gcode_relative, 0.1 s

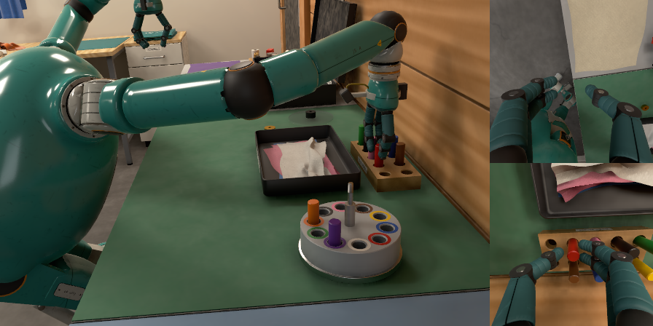R 538 -562 71, 0 0 -100, 54 84 0, 22, tips 0 -20 146, 12 19 147, -12 19 147. L 426 245 232, 1 0 -100, 71 -71 0, 42, tips 0 30 146, 12 -29 147, -12 -29 146. Base. Camera -164 -1115 433, 51 76 -40, 81 -58 -7

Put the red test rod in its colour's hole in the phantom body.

T1 G91 G1 X0.0 Y0.0 Z0.0 A0.0 B0.0 C0.0 S12.3
T1 M100 (index) 0.0 -1.0 0.0
T1 M100 (middle) 0.0 -1.0 0.0
T2 G91 G1 X0.0 Y0.0 Z0.0 A0.0 B0.0 C0.0 S42.0
